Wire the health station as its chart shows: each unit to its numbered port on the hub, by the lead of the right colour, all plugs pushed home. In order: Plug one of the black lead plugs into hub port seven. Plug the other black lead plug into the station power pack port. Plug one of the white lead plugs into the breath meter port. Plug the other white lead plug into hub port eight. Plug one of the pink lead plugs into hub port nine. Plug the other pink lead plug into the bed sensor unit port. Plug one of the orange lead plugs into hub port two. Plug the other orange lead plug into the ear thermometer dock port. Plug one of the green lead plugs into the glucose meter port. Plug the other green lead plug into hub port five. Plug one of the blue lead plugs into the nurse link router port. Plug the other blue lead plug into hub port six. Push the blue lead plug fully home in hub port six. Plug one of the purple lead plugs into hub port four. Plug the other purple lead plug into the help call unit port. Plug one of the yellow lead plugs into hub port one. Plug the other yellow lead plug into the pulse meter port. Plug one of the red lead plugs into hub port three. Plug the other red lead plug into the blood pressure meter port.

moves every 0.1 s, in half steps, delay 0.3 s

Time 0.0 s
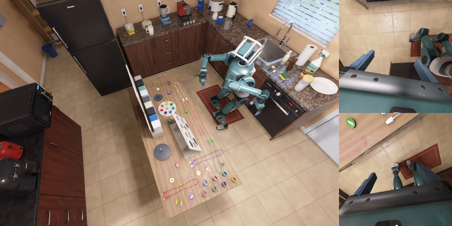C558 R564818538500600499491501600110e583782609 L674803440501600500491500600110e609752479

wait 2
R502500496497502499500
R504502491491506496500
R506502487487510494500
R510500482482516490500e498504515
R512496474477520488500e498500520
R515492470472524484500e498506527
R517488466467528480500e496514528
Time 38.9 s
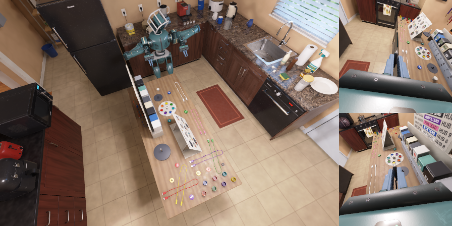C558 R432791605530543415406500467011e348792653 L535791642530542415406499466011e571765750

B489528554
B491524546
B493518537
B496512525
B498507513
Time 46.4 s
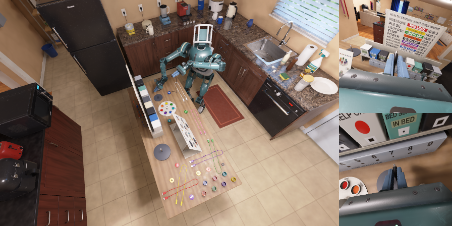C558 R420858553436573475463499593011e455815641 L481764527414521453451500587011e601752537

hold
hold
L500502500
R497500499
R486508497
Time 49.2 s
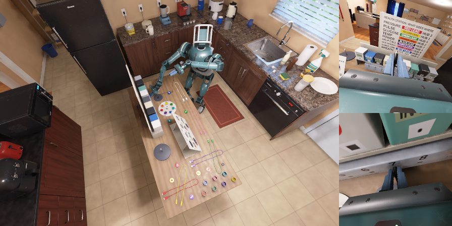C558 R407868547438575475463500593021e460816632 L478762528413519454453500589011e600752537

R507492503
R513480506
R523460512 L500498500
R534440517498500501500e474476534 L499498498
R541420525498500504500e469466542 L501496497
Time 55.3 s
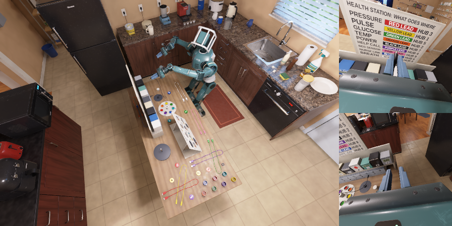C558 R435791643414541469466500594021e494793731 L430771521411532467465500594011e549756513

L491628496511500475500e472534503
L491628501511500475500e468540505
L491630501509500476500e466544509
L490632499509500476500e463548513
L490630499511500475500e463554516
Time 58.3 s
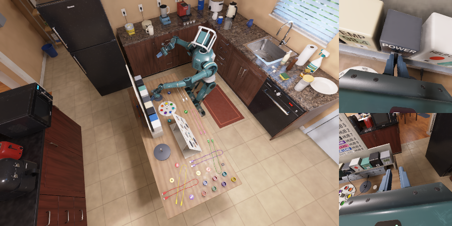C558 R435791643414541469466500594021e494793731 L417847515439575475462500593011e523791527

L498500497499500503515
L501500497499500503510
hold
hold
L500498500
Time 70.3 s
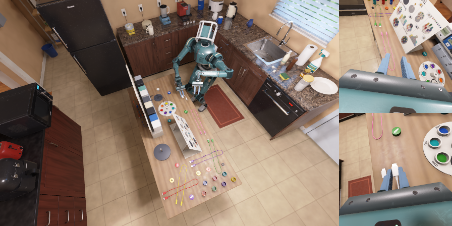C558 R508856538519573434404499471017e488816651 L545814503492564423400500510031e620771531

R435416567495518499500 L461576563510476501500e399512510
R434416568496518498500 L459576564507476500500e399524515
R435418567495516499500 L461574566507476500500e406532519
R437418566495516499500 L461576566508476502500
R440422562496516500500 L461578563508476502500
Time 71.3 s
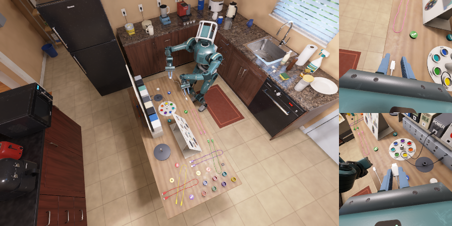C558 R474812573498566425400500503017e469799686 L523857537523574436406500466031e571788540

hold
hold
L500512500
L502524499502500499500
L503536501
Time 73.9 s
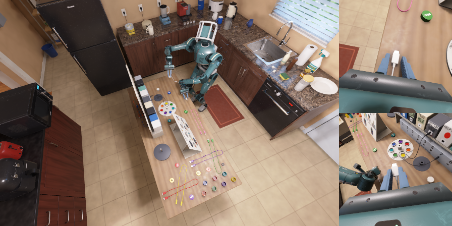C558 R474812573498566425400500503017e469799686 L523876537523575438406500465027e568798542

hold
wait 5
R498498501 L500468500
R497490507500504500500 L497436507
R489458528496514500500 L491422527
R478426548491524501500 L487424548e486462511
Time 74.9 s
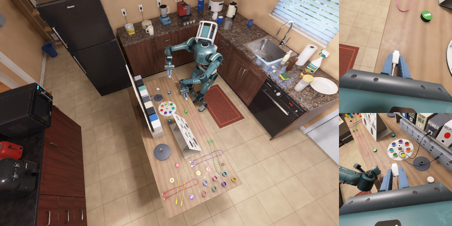C558 R474812573498566425400500503017e469799686 L523873537523575438406500465017e569796541

R472408562491530501500 L481426561e475462520
R469402565490534503500 L479428562e468454529
R471412564490534503500 L481432554499506498500e471436534
R473424563490532503500 L484430543496512498500e478424537
R472442559492530502500 L487428529495520499500e492430529
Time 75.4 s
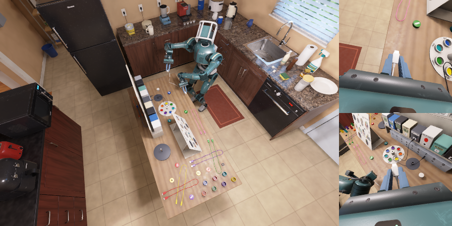C558 R468792587479560423403500526017e468791696 L519853550523575437406500465017e565785545

R475462555493528504500 L489428513492528498500e510454508
R477482551493524504500 L491428494489538497500
R478500548495524503500 L494428478487544498500
R481514546495522503500 L496426470484552500500
R482524544496520505500 L499426463482556501500
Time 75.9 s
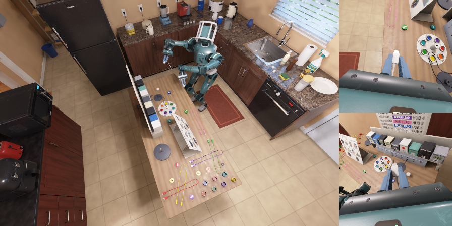C558 R460779603456553427414500552017e469786707 L515833556508570429401500488017e565769549

R481528542496522505500 L498426462481556504500
R482528544496522505500 L496424463483558506500e604466467
R482528544496520505500 L497424464484558508500e617480466
R483528545496520505500 L498424466483558510500e628500464
R484526543496520505500 L497430469486554511500e627520470
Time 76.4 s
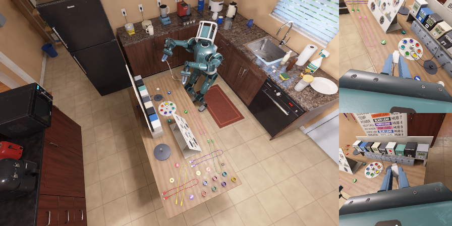C558 R455784615440548436427500568017e470789717 L514812546467557425408500540017e587757541

R483524538498520504500 L498432473488552512500e622534477
R487518529499514503500 L500450481492538510500
R493512519498508501500 L500468488494524506500
R495506510 L499486494498512504500
R498502504500502500500
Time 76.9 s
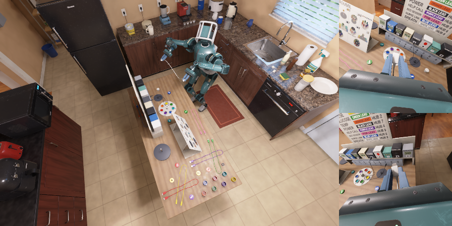C558 R451791626428543446440500580017e472793725 L514794539430544444438500578017e619762535

L500500500500500500500
hold
hold
hold
hold
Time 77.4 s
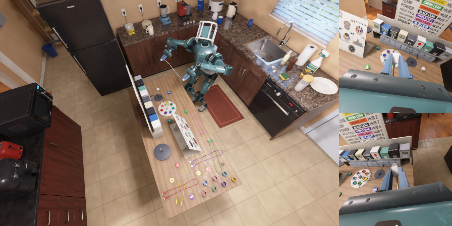C558 R450792627426543447442500581017e473793725 L514792538426542447442500581017e622764534

hold
hold
hold
hold
hold
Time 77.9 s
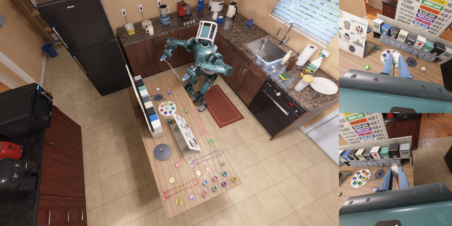C558 R450792627427543447442500581017e473793725 L514792538426542447442500581017e622764534

hold
hold
B501500498
B505499488
B512498471
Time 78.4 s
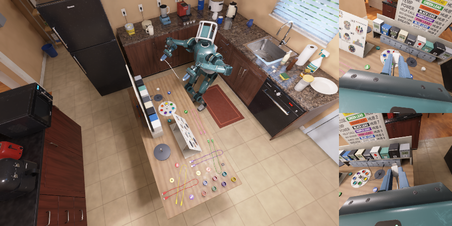C558 R450792627427543447442500581017e473793725 L514792538426542447442500581017e622764534

R497502499 B519498455
B523497444
B525496438
B525496438
B524496443
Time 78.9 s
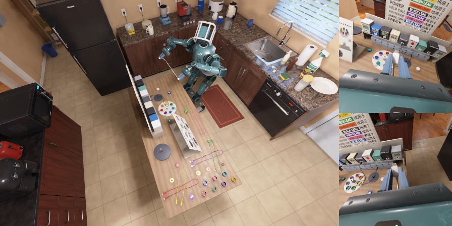C558 R440792642420543457453500588017e475793736 L492792545420542457453500588017e599764528

B519497454
B512498470
B505500486
hold
hold
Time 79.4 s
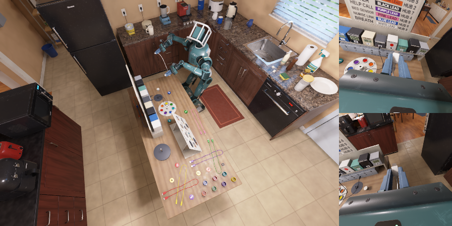C558 R429792666414543473470500595017e482793752 L461792561414542473470500595017e563764524

hold
hold
hold
hold
hold
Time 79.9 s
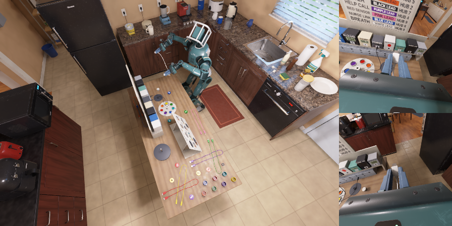C558 R429792666414543473471500596017e482793752 L461792561413542474471500596017e563764523

hold
hold
hold
R502490485500498500500 L492498502
R507478465502496499500 L481494504500498500500
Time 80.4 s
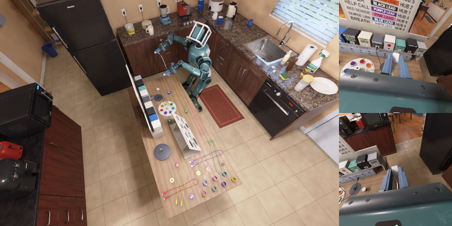C558 R429792666414543473471500596017e482793752 L461792561413542474471500596017e563764523

R511462437502492496500 L464490506502496499500
R514448412502490496500 L450486507502496499500
R517440396502488496500e454454404 L442484509499496498500
R521436392501486497500e464448402 L441482510499496498500
R521436396500486496500 L443484511502496499500
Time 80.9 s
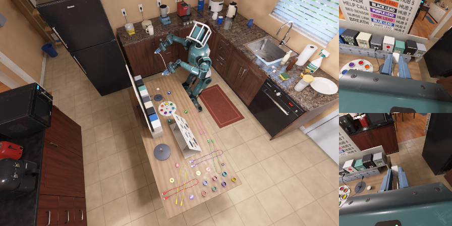C558 R432784653416545469466500594017e474789739 L454790563414543472469500595017e556761527

R519438400501486495500 L443490511502496499500
R517446408502488496500 L444504508501496497500e452490533
R516454422502490499500 L446520507501496495500e454494532
R513462441500492500500 L452540506503496493500e455508525
R509468453499494498500 L454562505504498491500e454520521
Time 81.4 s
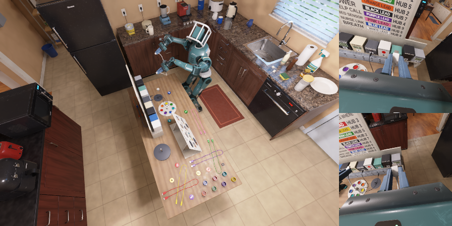C558 R437767625423549460454500589017e468775712 L437787565417545468464500593017e542756535

R504480467499496498500 L457584503504500488500e454530516
R503490482 L462600502504500488500e454538516
R500496493 L463612501506500487500e454546516
R501498497500498500500 L465620500507500484500e453550519
L467622499507500484500e452556522
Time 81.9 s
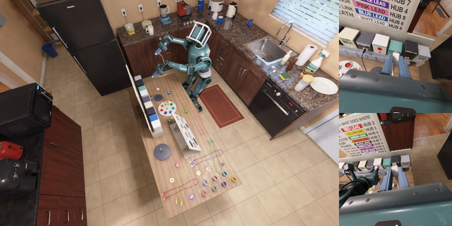C558 R440760613425550457450500587017e469770702 L425806566422554469463500593017e528762541

L468622501505500485500e456560524
R500500500 L466624502505500485500e457566529
L465622500507500484500e456568536
L467618499507500484500e459572541
L468606498504502488500e467570541
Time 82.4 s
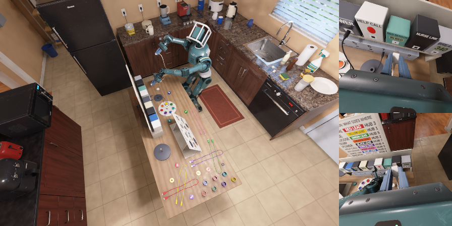C558 R440759613425550456449500586017e469769701 L415840566431567472462500593017e515778548

L475574497503502493500e478554532
L484538496e487530522
R502498499 L492514498
hold
hold
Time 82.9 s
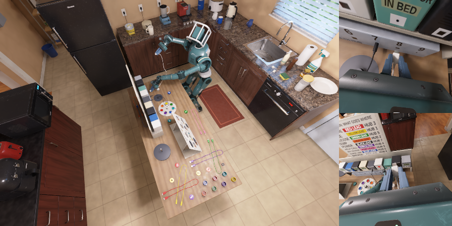C558 R440760613426550456449500586017e469770701 L408864566438575475463500593017e508794557

hold
hold
hold
L497508499
L493516500
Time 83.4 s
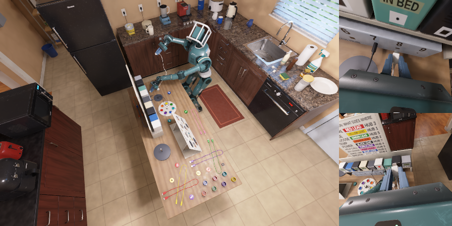C558 R440759613426550456449500586017e469769701 L407865566438574475463500593017e507794558

L492520502
L492520502
L490510499
L489504497
L488500496
L488500496
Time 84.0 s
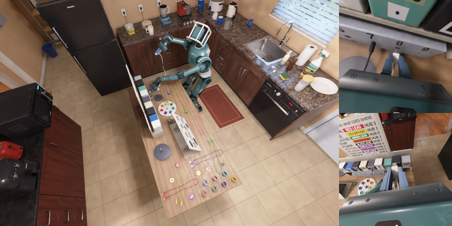C558 R440759613426550456449500586017e469769701 L405869566438575475463500593017e506799561

L490500495
L490500495
L487500494
L486500492
R497502499 L483500492
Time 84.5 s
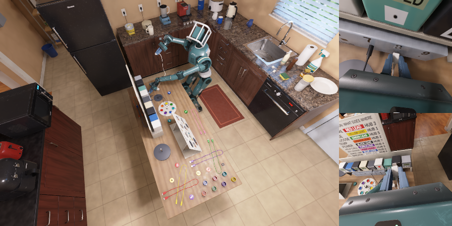C558 R440759613425550456449500586017e469769701 L403869565438575475463500593017e505801564

L483500492
hold
hold
hold
hold
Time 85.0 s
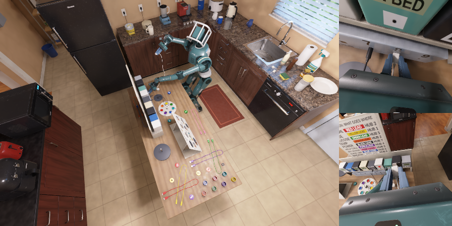C558 R440759613425550456449500586017e469769701 L401869564439576476463500593017e504803566

L492500495
L497498499500500504515
L499498498499498503510
hold
hold
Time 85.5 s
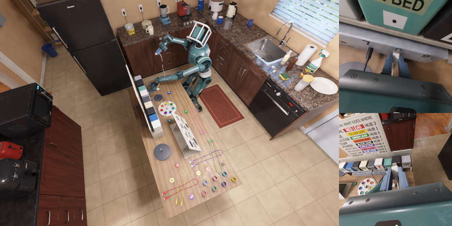C558 R440760613426550456449500586017e469769701 L401869564439575476463500593019e505802565

hold
hold
L501498502
L507490503
L516478504
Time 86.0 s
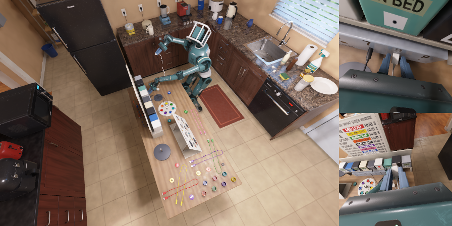C558 R440760613426550456449500586017e469769701 L401869564438575475462500593027e504802565

R500500500 L532458502e516448457
L547440497e529432443
R499498503 L563426488500500500500e545424431
R498498504 L576416475499500503500
R497500502 L582410469
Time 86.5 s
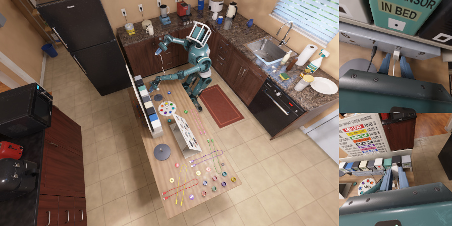C558 R440760613426550456449500586017e469770701 L408860565438574475462500593027e508791556

R497500502 L584410468
R496498505 L582410469499502503500e581442441
R494498506 L581408472499502505500
R491496508 L582406476496502509500
R487496510 L580404485495502515500
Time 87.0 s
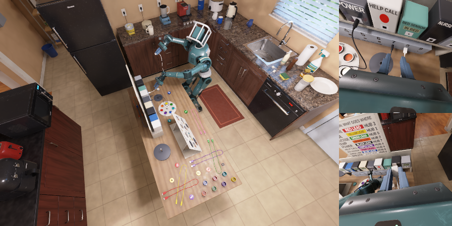C558 R439759614426550456449500586017e469770702 L430835557435572474463500593027e528773536

R483496515 L577400493492504521500e594480462
R481496519 L573400498489506525500e594490466
R481494519 L572400503490506530500e592502470
R480494517 L568406503488506531500e585514474
R485494514 L551428504491506524500e563514485
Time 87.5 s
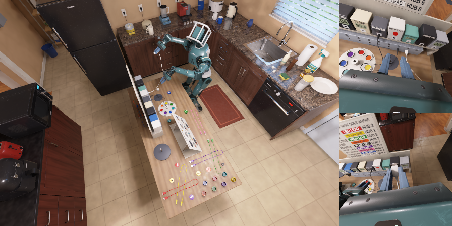C558 R435758617426550456449500586017e468770705 L452808554423558473466499594027e554767524

R491496508 L530456503495504515500
R493498504 L513478502
L504492500
hold
hold
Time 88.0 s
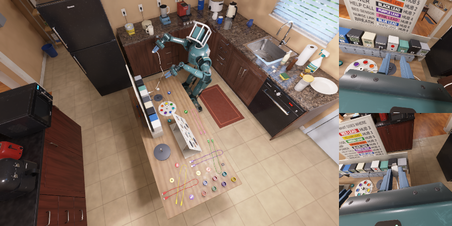C558 R431757620426550456449500586017e468771707 L464792555413541473471500596027e569769521

hold
hold
hold
hold
B500502504
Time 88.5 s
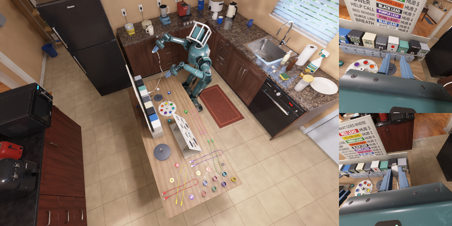C558 R431757620425550456449500586017e468771707 L464792555413541473470500596027e569769521

B500508517
R502500499 B500516534
B499521543
B499520540
B500513527
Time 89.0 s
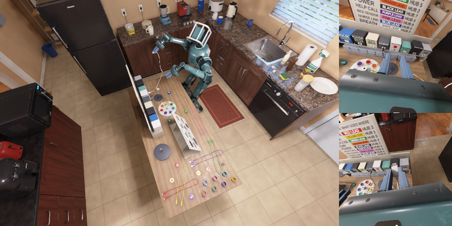C558 R434757610428550452445501583017e467771698 L470791546414541468465500594027e577769517

hold
hold
hold
hold
hold
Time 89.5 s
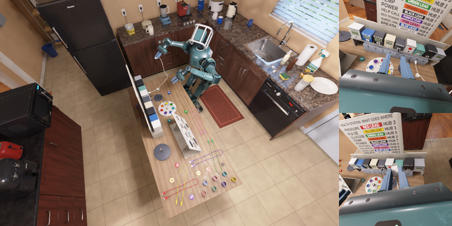C558 R440757593432550447438500579017e465771684 L481792532417541462458500591027e590769513

hold
hold
hold
hold
hold
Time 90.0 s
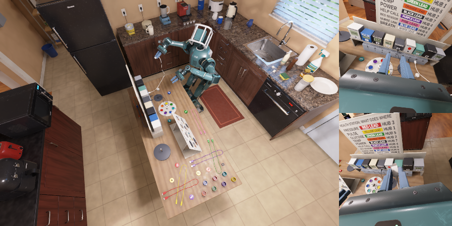C558 R440757593432550447438500579017e465771684 L481792532417541462458500591027e590769513

hold
R483502503498502501500
R460504508498506504500
R428508516495514508500
R401510522494518509500
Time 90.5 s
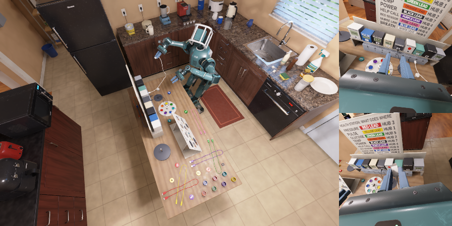C558 R439757593432550447439500579017e465771685 L481792532417541462458500591027e590769513

R389514525495520510500
R385518526495520510500
R397530523496518509500e495520503
R412544521499516505500e496522505
R430562516500512500500e495528503
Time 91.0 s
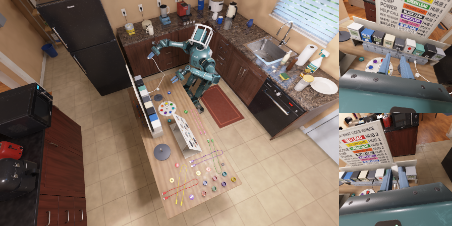C558 R412760599420542457452500588017e463777686 L481792532417541462458500591027e590769513

R446580512501508495500
R465596507504506488500
R479608504507504484500
R488618500507502481500
R493626500507500481500e498544501
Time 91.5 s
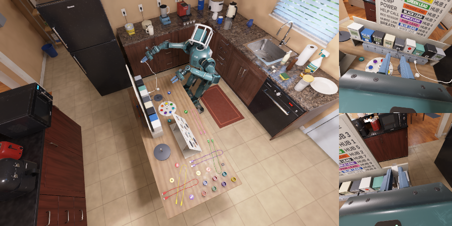C558 R394780603417545466462500592017e462785687 L481792532417541462458500591027e590769513

R496624500507500481500e499538498
R495626503508500479500e500540493
R496624500508500479500e504540491
R495624499507500481500
R493620500507500481500
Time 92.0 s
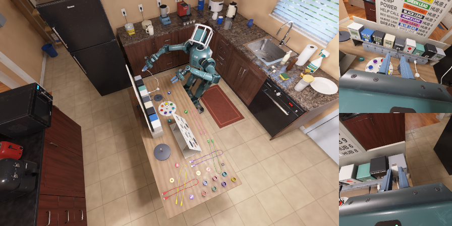C558 R392814603427561471463500593017e462797686 L481792532417541462458500591027e590769513

R493608500506500482500
R490572499504500491500
R489538497
R495512499
R499504498
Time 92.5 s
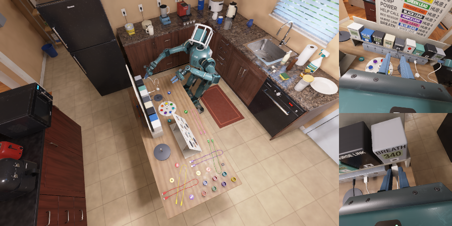C558 R389844602437574475463500593017e463808680 L481792532417541462458500591027e590769513

hold
hold
R495502499
R488504496
R487502494
R487500494
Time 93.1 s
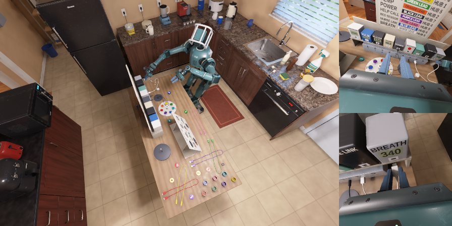C558 R388845602437573475463500593017e464808679 L481792532417541462458500591027e590769513

R488498496
R488498496
R488498496
R488498496
R488498496
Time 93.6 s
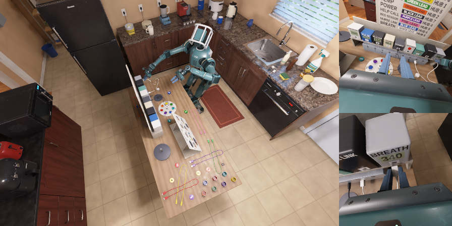C558 R385846601437574475463500593017e464808674 L481792532417541462458500591027e590769513

R485498495
R481498493
R482498494
R485498495
hold
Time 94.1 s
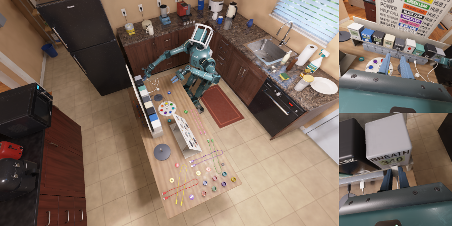C558 R383846600438574475463500593017e465807670 L481791532417541462458500591027e590769513

hold
hold
hold
hold
hold
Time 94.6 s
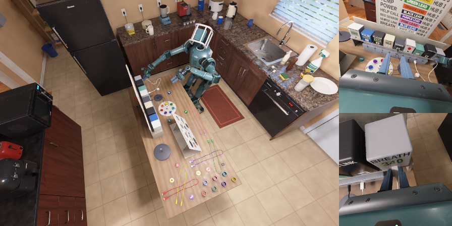C558 R382846600438575476463500593017e465806669 L482791533417541462458500591027e590769513

R491498496
R497498499498498504515
R499498498498498504510
hold
hold
